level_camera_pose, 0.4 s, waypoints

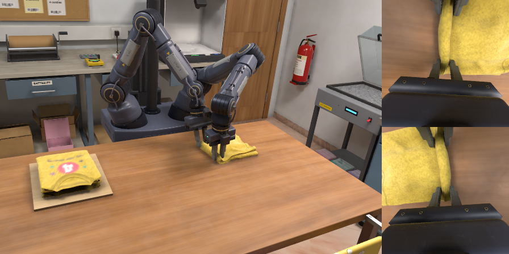R 91 652 1258, 20 96 -19, -87 9 -49, 22. L 150 653 1163, 4 99 12, 87 -9 49, 23. Base. Camera 672, 3 42 91, 100 -7 0
R523663565520596481413509451022 L538663541504599512587491549023 B500500500

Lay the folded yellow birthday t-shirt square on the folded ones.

R523663565520596482413509451012 L538664541503599512587491549012
